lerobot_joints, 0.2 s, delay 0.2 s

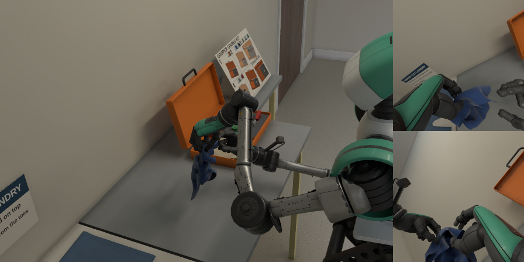R joints 6 0 -9 99 141 -31 -54, 529 -40 1030, 33 89 32, 77 -45 46, 25, tips 15 26 125, 24 67 126, 6 67 126, -10 40 66, -21 39 59. L joints 70 19 -51 106 22 -110 63, 548 55 1067, 13 3 -99, -96 -24 -14, 1, tips 15 -41 122, 23 -58 124, 6 -57 123, -10 -43 56, -22 -42 51. Torso joints 260. Base. Camera 30 1117 1838, 39 -76 -51, -91 -42 -6
{"right_j1.pos": 5.8, "right_j2.pos": 0.0, "right_j3.pos": -9.0, "right_j4.pos": 99.5, "right_j5.pos": 140.7, "right_j6.pos": -30.8, "right_j7.pos": -54.5, "right_grip.pos": 26, "right_thumb_x.pos": 15.2, "right_thumb_y.pos": 26.4, "right_thumb_z.pos": 124.7, "right_index_x.pos": 23.8, "right_index_y.pos": 66.7, "right_index_z.pos": 125.9, "right_middle_x.pos": 6.2, "right_middle_y.pos": 66.6, "right_middle_z.pos": 125.9, "right_ring_x.pos": -10.0, "right_ring_y.pos": 40.2, "right_ring_z.pos": 65.9, "right_little_x.pos": -21.1, "right_little_y.pos": 39.0, "right_little_z.pos": 59.5, "left_j1.pos": 70.3, "left_j2.pos": 19.0, "left_j3.pos": -50.6, "left_j4.pos": 105.5, "left_j5.pos": 22.1, "left_j6.pos": -110.4, "left_j7.pos": 62.8, "left_grip.pos": 1, "left_thumb_x.pos": 15.0, "left_thumb_y.pos": -41.3, "left_thumb_z.pos": 121.8, "left_index_x.pos": 23.0, "left_index_y.pos": -58.4, "left_index_z.pos": 124.3, "left_middle_x.pos": 5.8, "left_middle_y.pos": -57.1, "left_middle_z.pos": 123.5, "left_ring_x.pos": -10.1, "left_ring_y.pos": -43.0, "left_ring_z.pos": 55.8, "left_little_x.pos": -21.7, "left_little_y.pos": -41.6, "left_little_z.pos": 51.1, "t1.pos": 259.7, "forward.pos": 0.0, "left.pos": 0.0, "turn_left.pos": 0.0}

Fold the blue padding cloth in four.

{"right_j1.pos": 8.1, "right_j2.pos": -1.6, "right_j3.pos": -11.2, "right_j4.pos": 97.5, "right_j5.pos": 141.3, "right_j6.pos": -28.9, "right_j7.pos": -56.9, "right_grip.pos": 20, "right_thumb_x.pos": 15.2, "right_thumb_y.pos": 30.7, "right_thumb_z.pos": 124.7, "right_index_x.pos": 23.8, "right_index_y.pos": 61.5, "right_index_z.pos": 125.9, "right_middle_x.pos": 6.2, "right_middle_y.pos": 62.5, "right_middle_z.pos": 125.9, "right_ring_x.pos": -10.1, "right_ring_y.pos": 40.5, "right_ring_z.pos": 66.3, "right_little_x.pos": -21.1, "right_little_y.pos": 39.1, "right_little_z.pos": 59.6, "left_j1.pos": 70.4, "left_j2.pos": 19.0, "left_j3.pos": -50.6, "left_j4.pos": 105.5, "left_j5.pos": 22.1, "left_j6.pos": -110.5, "left_j7.pos": 62.8, "left_grip.pos": 0, "left_thumb_x.pos": 16.0, "left_thumb_y.pos": -49.0, "left_thumb_z.pos": 118.9, "left_index_x.pos": 22.2, "left_index_y.pos": -53.2, "left_index_z.pos": 122.5, "left_middle_x.pos": 5.7, "left_middle_y.pos": -53.2, "left_middle_z.pos": 121.8, "left_ring_x.pos": -10.2, "left_ring_y.pos": -43.4, "left_ring_z.pos": 55.6, "left_little_x.pos": -21.3, "left_little_y.pos": -41.6, "left_little_z.pos": 51.1, "t1.pos": 259.0, "forward.pos": -0.2, "left.pos": 0.2, "turn_left.pos": 0.0}
